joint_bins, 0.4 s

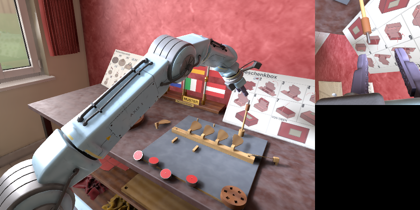R joints 14 51 15 53 -60 54 -138, 815 -175 225, 51 -42 -75, 65 76 2, 37. Torso joints 452. Base. Camera -16 -336 500, 74 54 -41, 60 -80 3

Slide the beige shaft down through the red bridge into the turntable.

130 132 127 126 126 122 123 132 128 128 128 128
